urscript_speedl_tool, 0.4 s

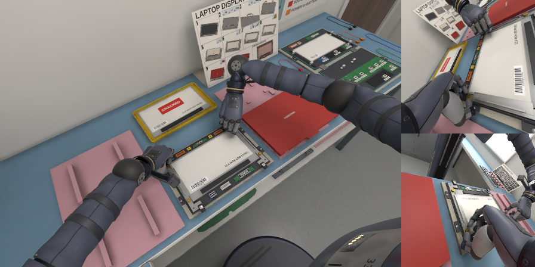R 91 633 464, -2 100 -6, -21 -7 -97, 5, tips 18 32 106, 18 61 108, 7 43 74, -10 40 66, -22 40 58. L -142 633 313, 2 100 6, -29 6 -96, 5, tips 18 -33 106, 18 -62 108, 7 -43 73, -10 -40 65, -22 -39 58. Base. Camera 634, -4 82 58, 100 5 0

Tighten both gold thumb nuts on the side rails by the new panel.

speedl(in_tool([0.001, 0.002, 0.002, 0.00, 0.05, -1.01]), a=5) # right
rq_move(242) # right
set_thumb([0.000, 0.000, 0.000]) # right
set_index([0.000, 0.000, 0.000]) # right
set_middle([0.000, 0.000, 0.000]) # right
set_ring([0.000, 0.000, 0.000]) # right
set_little([0.001, -0.002, 0.004]) # right
speedl(in_tool([-0.002, 0.004, 0.001, 0.01, -0.08, -1.02]), a=5) # left
rq_move(242) # left
set_thumb([0.000, 0.000, 0.000]) # left
set_index([0.000, 0.000, 0.000]) # left
set_middle([0.000, 0.000, 0.000]) # left
set_ring([0.000, 0.001, 0.002]) # left
set_little([0.000, 0.000, 0.000]) # left
set_base([0.000, 0.000, 0.000])
